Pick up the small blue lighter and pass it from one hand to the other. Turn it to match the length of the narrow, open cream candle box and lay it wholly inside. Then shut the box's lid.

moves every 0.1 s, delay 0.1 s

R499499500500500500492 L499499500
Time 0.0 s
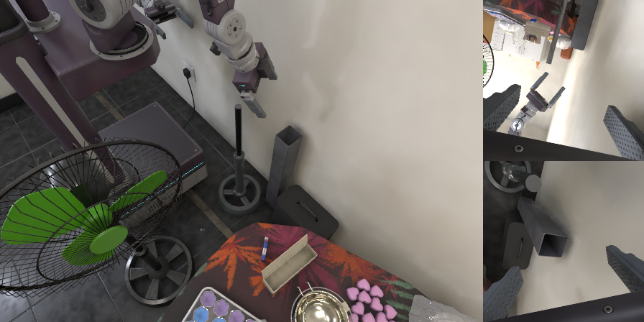C557 R522644394540590518528470591110e476522387 L444658496563507423577504563110e396591537

R500499497500501500500 L500498498501501499500
R501498492499503501485 L501495495502502498497
R504497483497507502500 L502491490505504495500
R506496474495511503492 L503486485508506492495
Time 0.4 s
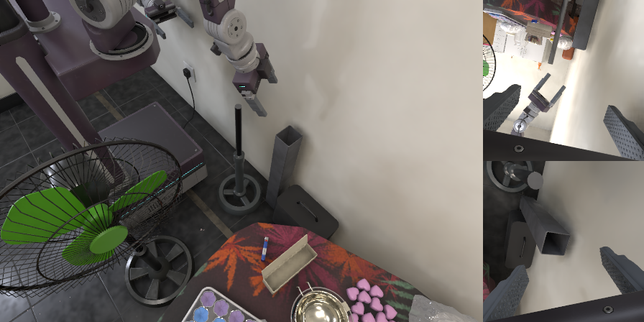C557 R522643392539591516531471590095e476521387 L444657494561507421579501562109e397590537

R506495467494514503500 L504482481510507490500
R507493464493516503493 L505480480510508489500
R506493463492516503500 L505480480510509489500
R505493463492516503492 L506481480511509489497
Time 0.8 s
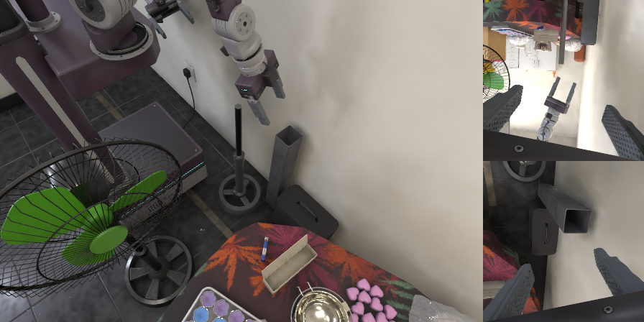C557 R525642378537593500550480584080e475521386 L446650486554511417583481552105e404581535

R505493463492516503500 L506481480511508489500
R504492463491516502492 L505481480510508488500
R503492464491516501500 L504481480510508488500
R503493465491516500493 L504481480511508489497
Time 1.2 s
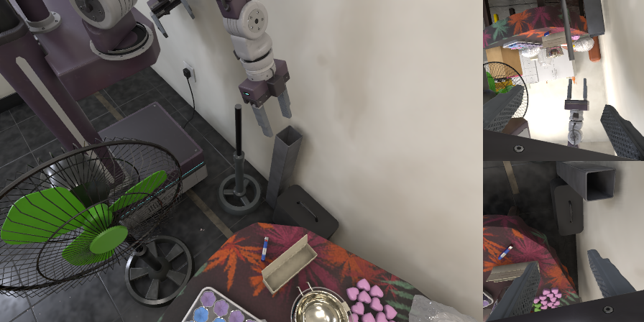C557 R527640363531593482569491572064e475521386 L449642478546517413584460537102e411569530

R502493465490516500500 L505482481511508489500
R500494466490516500492 L505482481510509488500
R500494467490516500500 L504482481510509488500
R499494467490516500497 L504482482510508488500
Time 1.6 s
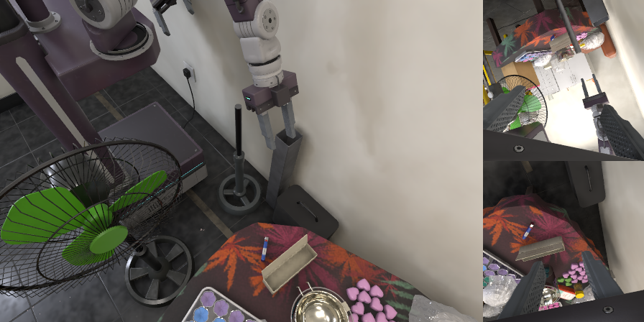C557 R528638349524590464584500555049e477523385 L452635469539524411579441518099e417557523

R498494468490515499500 L505482482510508488500
R496495469490515498500 L505482483510508488497
R496495469489515498500 L505483483510508488500
R495496470489515498500 L506483484510508488497
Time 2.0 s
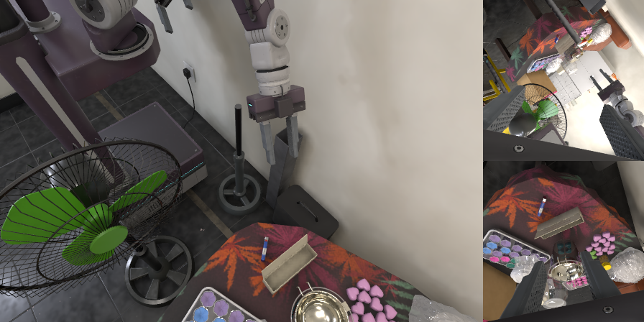C557 R527636335516584447594504534046e481527383 L454627462533532411569427499096e419545514

R494496471489514498500 L507483485510508488500
R493496471489514497500 L507483485510509488500
R492495472489514497500 L507483485510509488500
R491496473488514497500 L507483485509508489500
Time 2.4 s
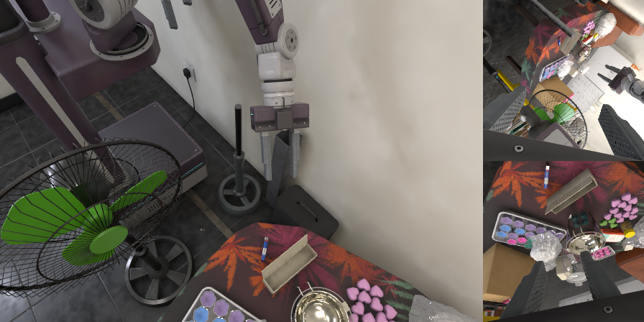C557 R525635322506574433599504513046e485532381 L457620455528541413554418479096e419534504

R491496475489513497500 L507485486508507489500
R492497478491511497500 L506486488508506490500
R493497484493508498500 L504489492506505493500
R495498490495505499500 L502493495503503495500
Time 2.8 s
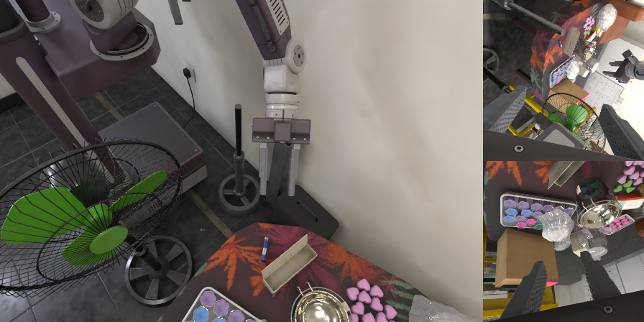C557 R522634312496564423600501495046e488538378 L460614449526548416539415463096e416526494

R498498496497503499500 L501496498502502497500
R499499499
R499499500499500500500
hold
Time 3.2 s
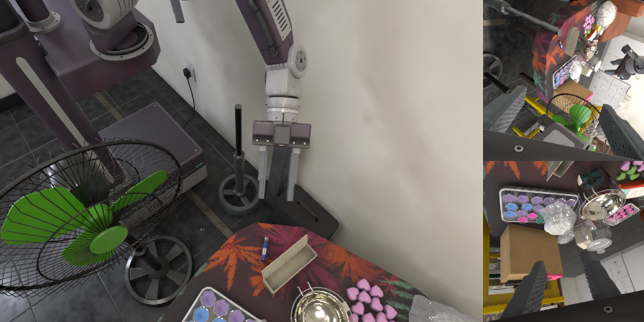C557 R521634310493562421600500491046e490540378 L461613448526549417535415460096e415524492

hold
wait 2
L498500500
R498498501
L498499501
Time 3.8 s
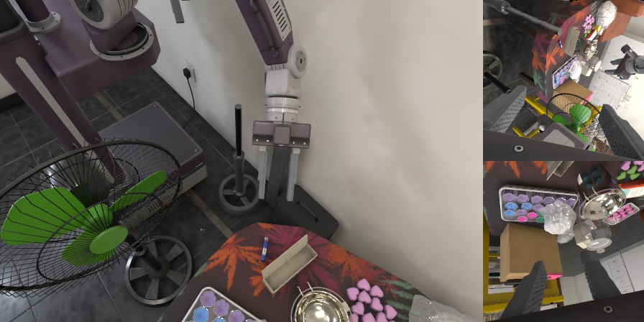C557 R521633310493561421600500492046e490541378 L461613448526549417535415460096e415524492

hold
hold
hold
R499500500 L499501500
R499504500e500505499 L499504500e501505500
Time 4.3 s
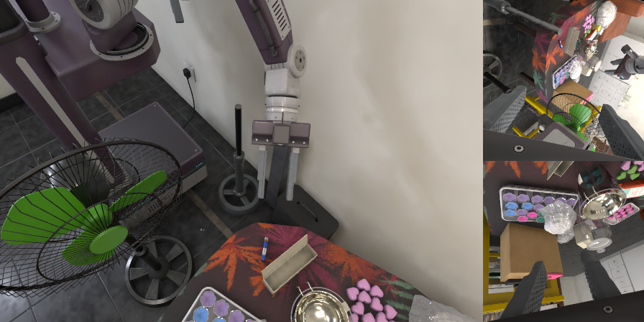C557 R521633310494561421600500492046e490540378 L461613448526549417535415460096e415524492

R499509500e500510500 L499509500e500510500
R499513500e500515500 L500514500e500515500
R499517500e500519500 L499518500e500519500
R499521500e501522500 L499522500e501522500
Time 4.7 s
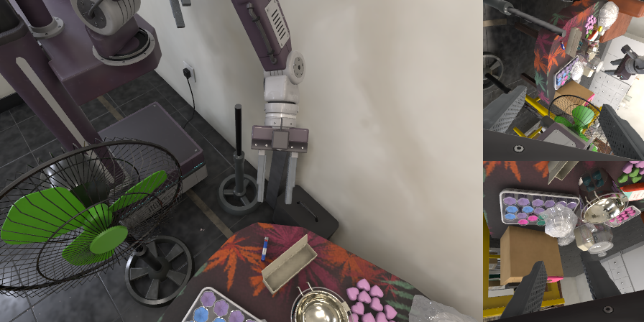C557 R521638310493561421600500492046e490544378 L461618448526549417535415460096e415528492

R499525500e502525499 L499525500e503525501
R500525500e502525499 L499524500e503524501
R500522501e501522500 L499522501e501522501
R499518501e499519500 L499519501e499520500
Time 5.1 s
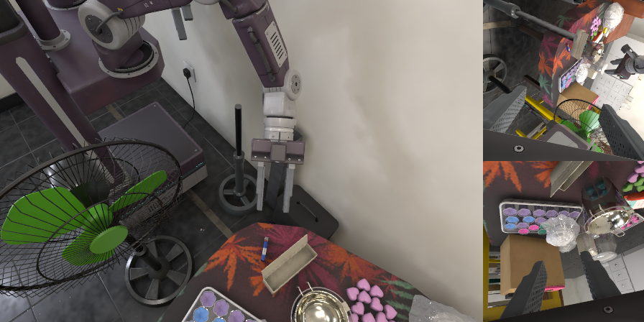C557 R521649310493561421600500492046e490554377 L461629448526549417535415460096e416538493

R499518500e499520500 L499518500e499520499
R499519500e500521500 L499520500e500521499
R499521500e500522500 L500521500e501522500
R499520500e500521500 L500520500e500522500
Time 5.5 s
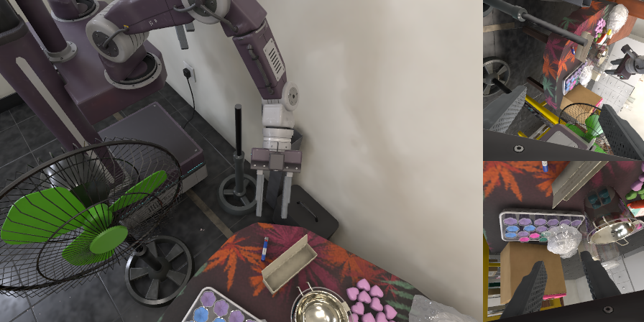C557 R521657310493561421600500492046e490563378 L461637448526549417535415460096e416546493

R499520500e500522500 L499520500e500522500
R499519500e500521500 L499520500e500521500
R499520501e500521500 L499521501e501522500
R500519501e500521500 L499520500e500521500
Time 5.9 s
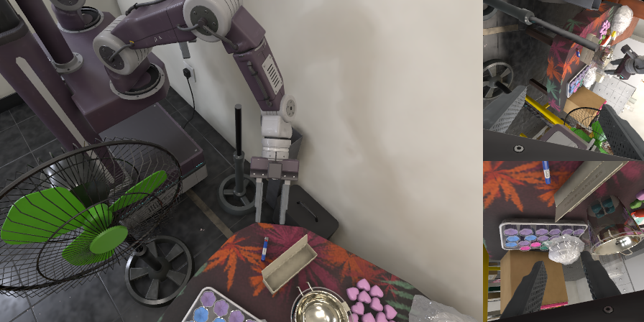C557 R521666310493561421600500492046e490572378 L461646448526549417535415460096e416555493

R500520500e500522500 L499521500e500521500
R499519500e500521500 L499519500e500521500
R499520500e500521500 L499519500e500521500
R499519500e500521500 L499520501e500521500
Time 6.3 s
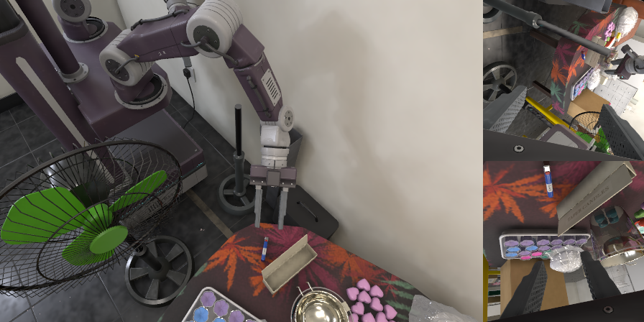C557 R521675310493561421600500492046e490581378 L461655448526549417535415460096e416564493

R499519500e500521500 L499520500e500521500
R499520500e500521500 L500520500e501521500
R500519500e500520500 L500519500e500520500
R500519500e500521500 L499520500e500521500
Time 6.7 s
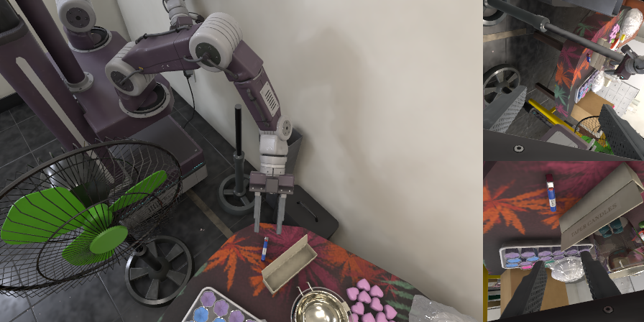C557 R521684310493561421600500492046e490590378 L461664448526549417535415460096e416573493

R499519501e500521500 L499520500e500521500
R499520501e500521500 L499520500e500521500
R500517500e499519500 L499517501e499519499
R500513500e498516500 L499513501e496517498
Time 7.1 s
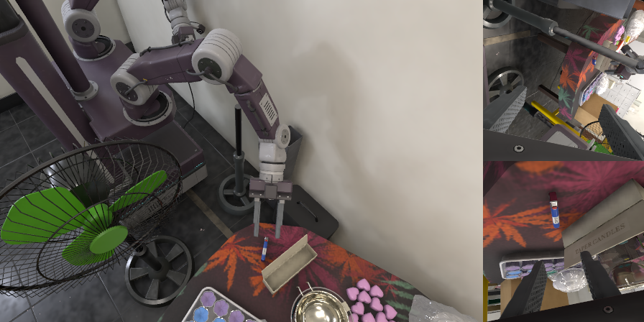C557 R521693311493561421600500492046e490598378 L461673448526549417535415460096e416582493

R499508500e498511500 L499508500e497511499
L499504500e499506499
hold
L500500500
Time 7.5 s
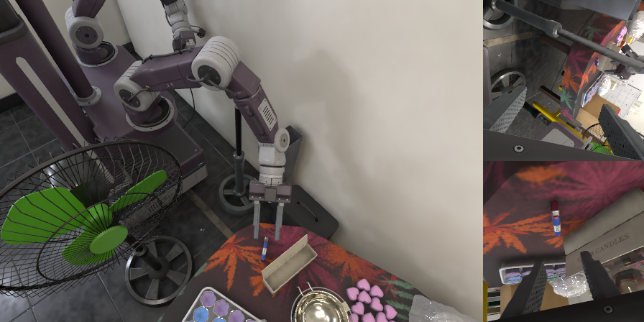C557 R521696310494561421600500492046e490603378 L461676448526549417535415460096e415587492

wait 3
R500503500
R500508499
R499515498501500500500
R499519497501501500500
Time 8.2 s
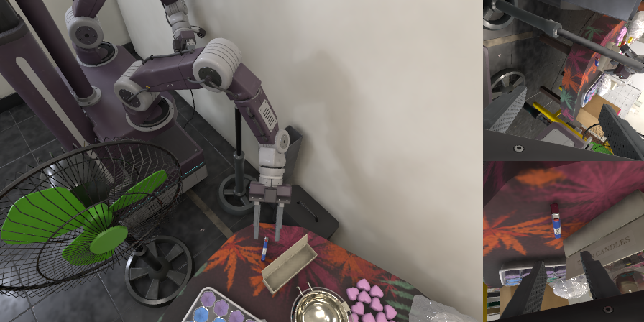C557 R521698310493561421600500492046e490604378 L461676448526549417535415460096e415587492

R500521496
R500521496
R499518496501500499500
R499514496
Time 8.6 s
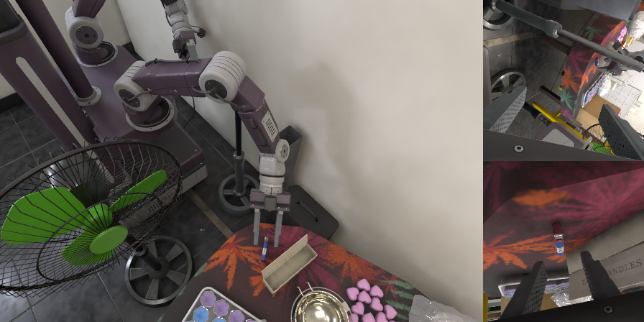C557 R521706309492562422600500491046e493611375 L461676448526549417535415460096e415587492

R499511496
R499509497
R500505498
R499502499
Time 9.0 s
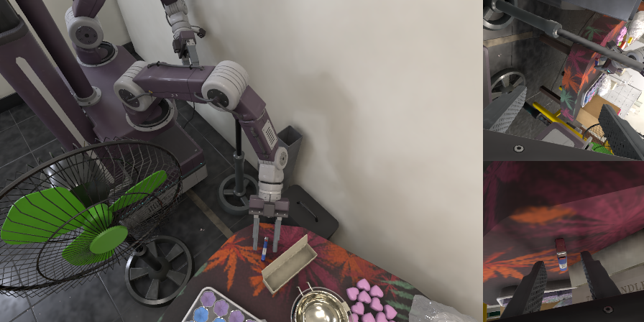C557 R521712307493563422600500490046e494616373 L461676448526549417535415460096e415587492

R499500499
hold
hold
R500499500500500500460
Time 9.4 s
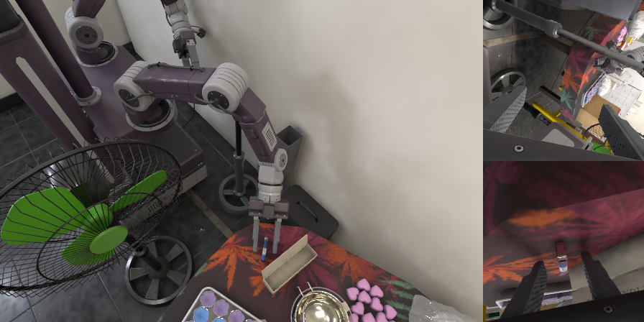C557 R521713306493563422600500491046e494616373 L461676448526549417535415460096e415587492

R500499500500500500460
R499499501500500500460
R499499501500500500478
hold
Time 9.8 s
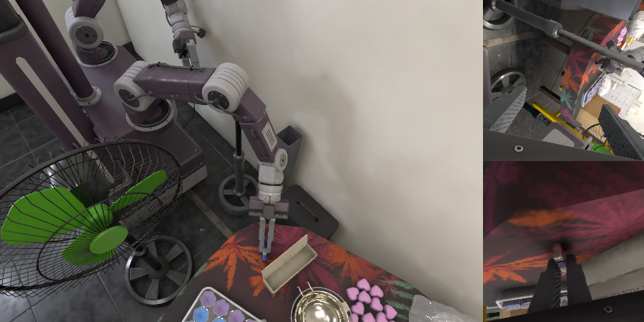C557 R521713307493563422600500491010e494616373 L461676448526549417535415460096e415587492

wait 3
R500495501 L500499499500501499500
R500489503 L502497498500501498500
R501480506501499500500 L504495496501503496500
R502473509502497500500 L506493494502504493500
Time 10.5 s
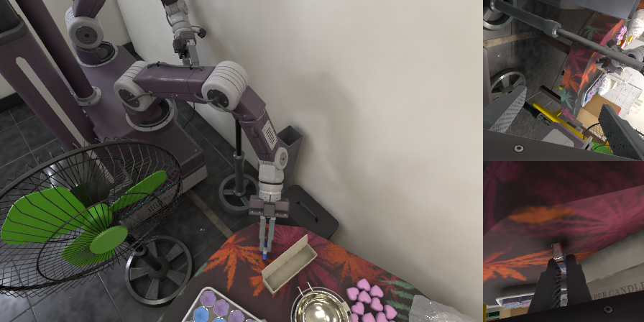C557 R521711307493563422600500491010e494615374 L461675448526549417533415460096e415587492

R504471515505493499500 L508491493503506491500
R506474519508488499500 L509490492503506490500
R506480521510485499500 L510489490503507490500
R505484522511484498500 L510489490503507489500
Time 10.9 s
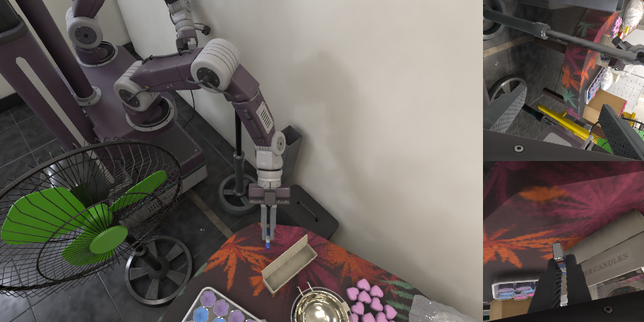C557 R523700313502568426600499501010e488601377 L465672445525549417520413454096e415586489

R504486523511484497500 L510488490504507489500
R503486524511484498500 L510488491504506489500
R502486525511484498500 L510489490503506489500
R501486526511483497500 L510489490503506489500
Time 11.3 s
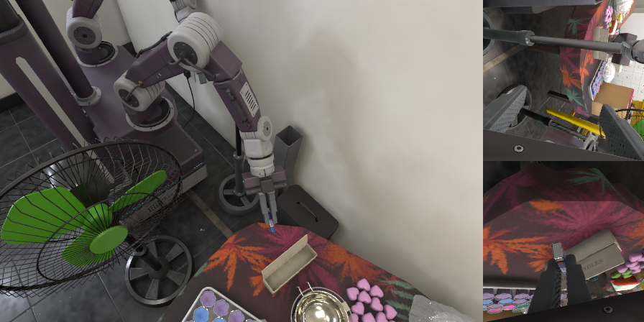C557 R525694323519577440597494524010e478589379 L469668440524551417501414448096e414584485

R500486527510483497500 L510488490503506489500
R499485528510483497500 L510488490503506489500
R498485529510483497500 L510489490503507489500
R497485530510483496500 L509489490503507489500
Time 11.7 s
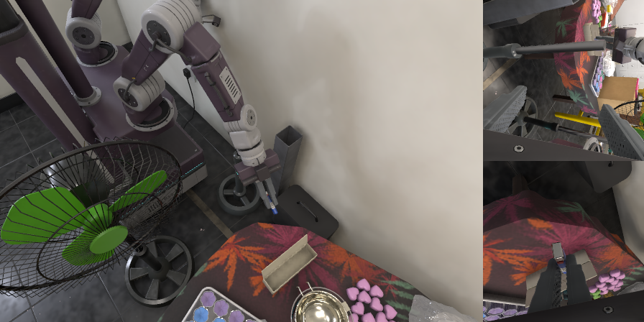C557 R525688334535584458588486545010e467580381 L474663436524551417483418445096e414583482

R496485531510483496500 L509488490503506490500
R495484531510483496500 L509488490503506490500
R494484532509483496500 L509488490503506489500
R492484533509483497500 L509489490503506489500
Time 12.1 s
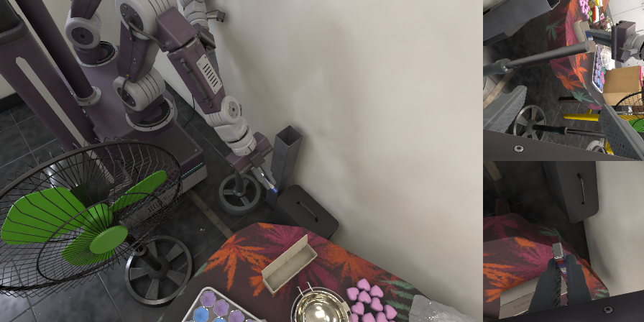C557 R524681346548585479574474562010e457574383 L478658432523551417465425444096e414583479

R492482534509483496500 L509488490504506489500
R491482534510483496500 L510488490504506489500
R490481535510483496500 L509488489503506489500
R489480535509482496500 L509489489503506489500
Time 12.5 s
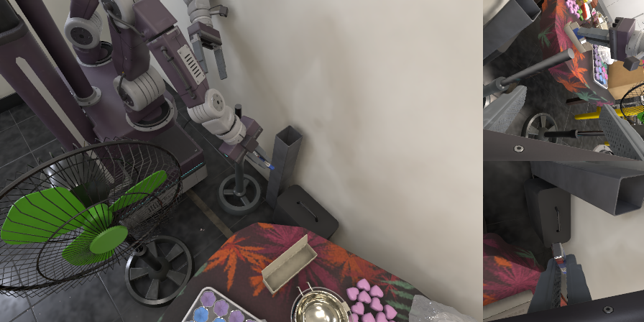C557 R520674360555584502555462574010e448571387 L482654427523553418449435444096e414582477

R488479535509482496500 L509488490503506489500
R487479535509483496500 L509488490503506489500
R485478535509483496500 L508488489503506489500
R484478535509482496500 L508488489503506488500
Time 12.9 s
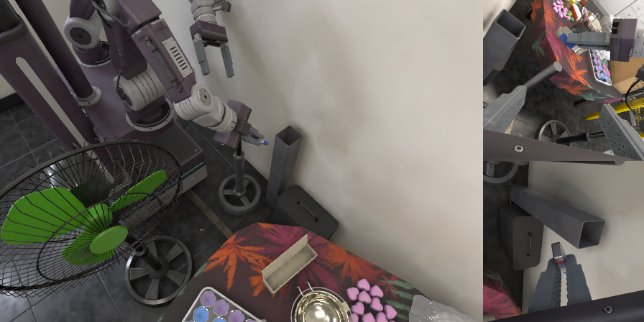C557 R515665375556579526534450580010e442569390 L486649422524553419434447446096e414582474

R483478535509482496500 L509488490503506488500
R483477534510482496500 L509489490503506489500
R482477534510482496500 L508489490503505490500
R481478533509483496500 L506490490503505490500
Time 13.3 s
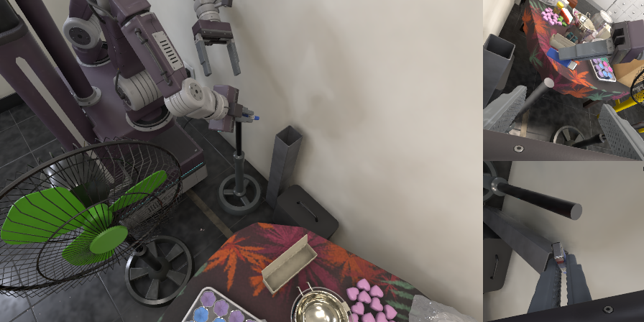C557 R508656389551571548510439578010e439568392 L490644418525553419422462451096e415583472

R481480529508484496500 L505491493502504492500
R483482524508486497500 L504493495501503494500
R487487517506490498500 L503495496501502496500
R492491511504494499500 L501497498501501497500
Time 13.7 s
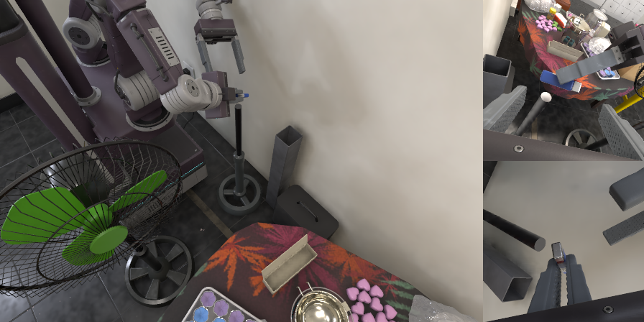C557 R501648401542562566490430571010e437568394 L492641414526553419415473455096e415583471

R496495506502496499500 L500498500
R498498502
L500499500
hold
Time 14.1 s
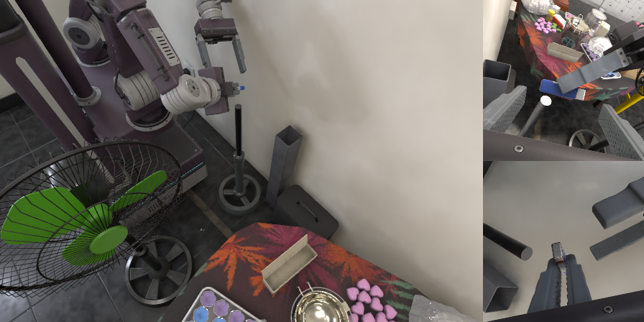C557 R499646404538559571485428568010e437568394 L493640414527553419414476455096e415583470

hold
L500501499
L501502497500500500496
L502504492500500499500
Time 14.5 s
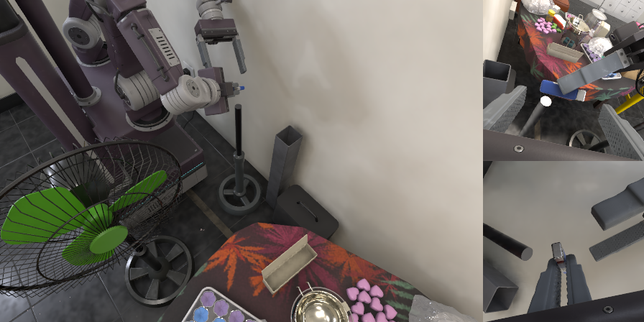C557 R499646404539559571485428568010e438568394 L493641413527553419414476455096e415583470

L504507488
L504509486500501499500
L505508486500501499497
L504507486
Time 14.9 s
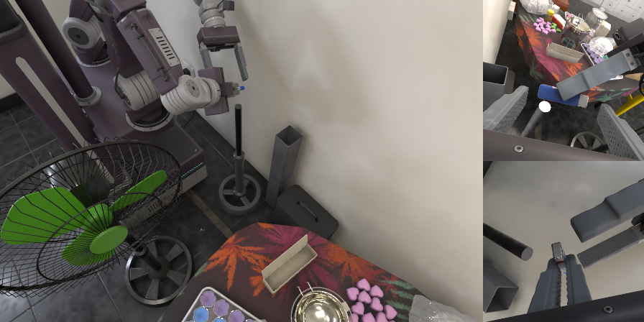C557 R499646404539559571485428568010e437568394 L495644408527553419413477456089e417585468

L504506489500500499500
L503504493
L501502496
L500500498
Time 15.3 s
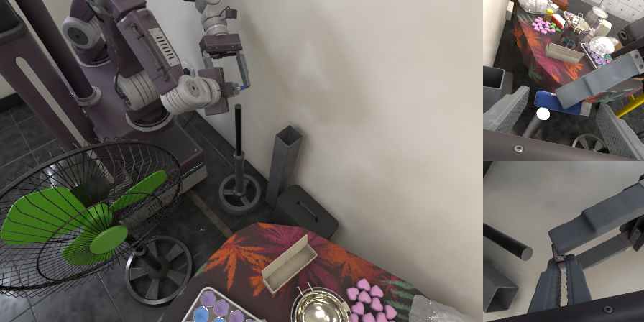C557 R499646404539559571485428568010e437568394 L497646404527553419413477456089e420587466

hold
hold
L500499501500500500460
L500499501500500500460
L499500501500500500460
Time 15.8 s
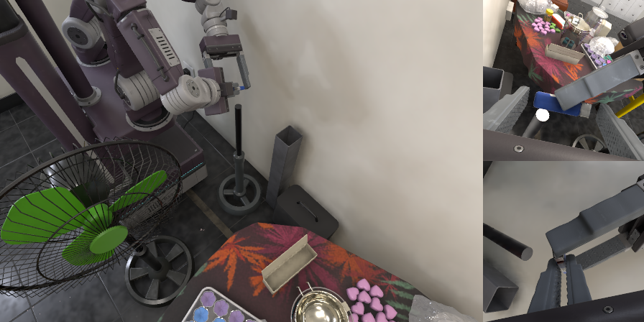C557 R499646404539559571485428568010e437568394 L497646403527553419413478456089e420587465

L499500500499500499460
L499500500500500500490
L499499500500501500490
L499499500500501500490
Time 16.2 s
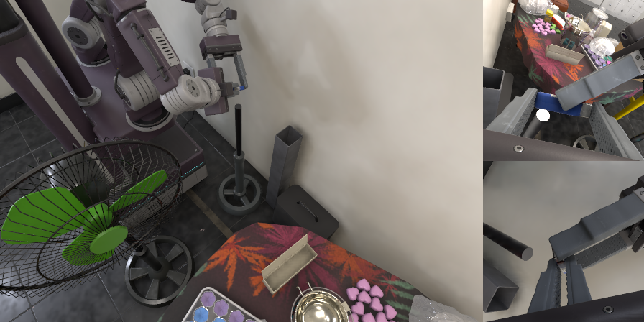C557 R499646404538559571485428568010e437568394 L497646403527552419413478456070e420587465

hold
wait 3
R500499500500500500517 L499499501500500500500
R499498499
R498496496
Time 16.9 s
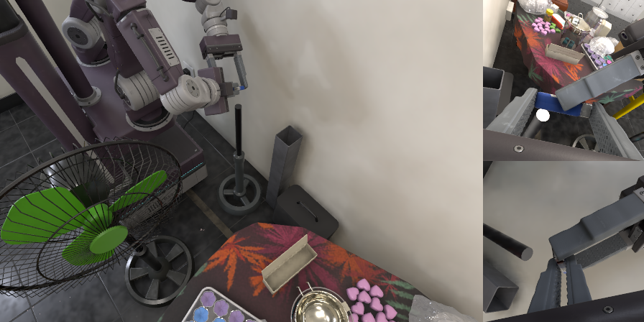C557 R499646404539559571485428568010e437568394 L497646403527553419413478456070e420587465

R496493492
R492488485 L500499501
R489485477499498499500
R491490471495493498500 L499499503500498502500
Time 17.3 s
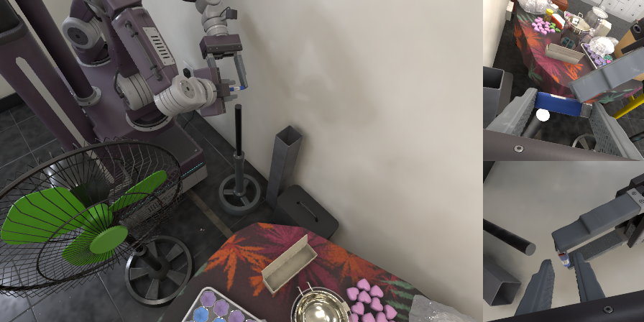C557 R496642399539559571485428568027e437568394 L497646403527553419413477457070e420587466

R495499469492489497500 L498498505500496505500
R499507471491486496500 L496497510501493509500
R502512474490485495500 L495497514502491512500
R504515476489485495500 L493497516502490514500
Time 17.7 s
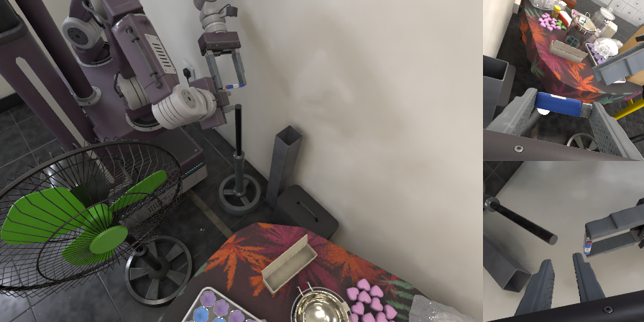C557 R495642386530565570470437572027e441569387 L496646406528556422419470450070e418586466

R505515476489485495500 L492497516502489515500
R506515475489485495500 L491497517502489515500
R506515475490485494500 L491497517502488515500
R505516475490485494500 L491497517502488514500
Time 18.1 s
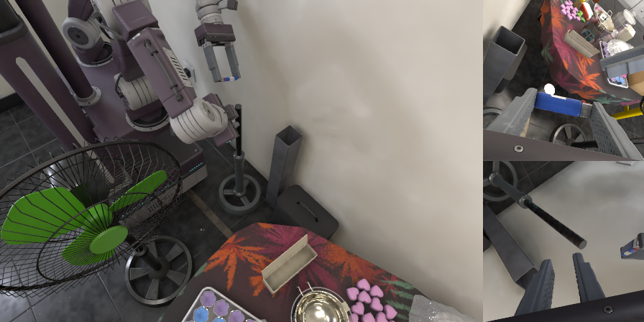C557 R497649376520573565450451571027e447572379 L493644413527564428437456437070e414582467

R505516475489486495500 L490498516502488514500
R506515474489486495500 L489498516502488515500
R507515474490485495500 L489497516502488515500
R507515474490485496500 L489497516503488514500
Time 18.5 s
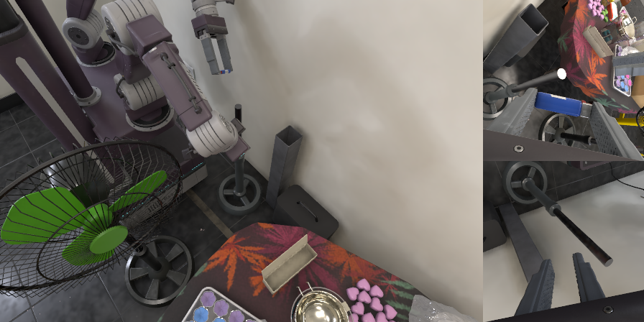C557 R500656365513581557431465564027e453576373 L488644420526571435460446426070e410579469

R507515474489485495500 L488498516503488514500
R507515473489485495500 L487498516502487514500
R507514472490485495504 L487498516502487514500
R508514472490485496500 L487498516503487514500
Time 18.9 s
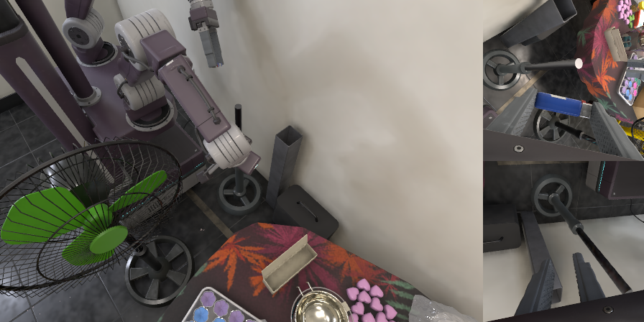C557 R503662353507588547416479551027e459581368 L483643427522578442486443419070e406577470

R508514473490485496508 L487498515503487514500
R509514472490485496500 L486498515503487513500
R509514471490485495503 L486498515503487513500
R509514471490485495500 L485498514503487513500
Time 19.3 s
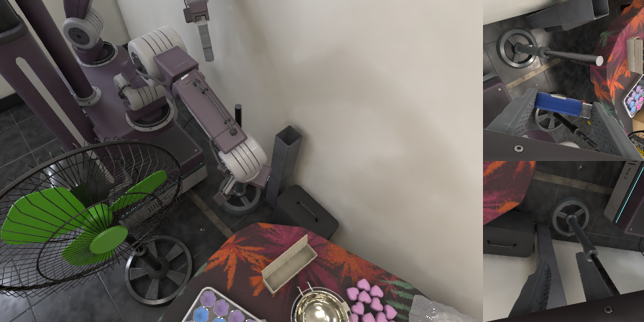C557 R507668341502593536406490533038e464587363 L478642433517584449513447417070e404575470

R509513471489485496504 L485497514503487513500
R510513471489485496500 L485498514503487513500
R510513471490484496504 L485498514503486513500
R511513471490484496500 L485498514503486513500
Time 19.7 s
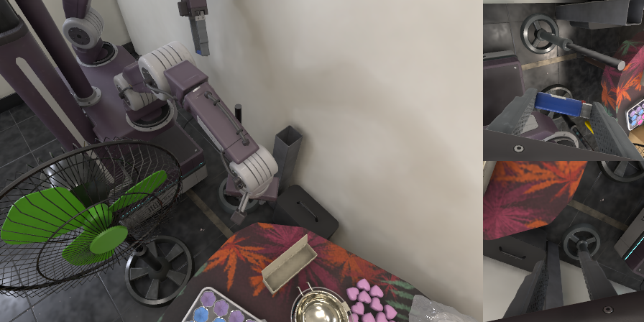C557 R511675329501597523401499511046e468592359 L472641439510589455539455420070e402574471

R511512471490485496503 L484498513504487513500
R511512470489485496500 L484498513504487513500
R512512470489484496504 L484497513504486513500
R512511470490484497500 L483497513503486513500
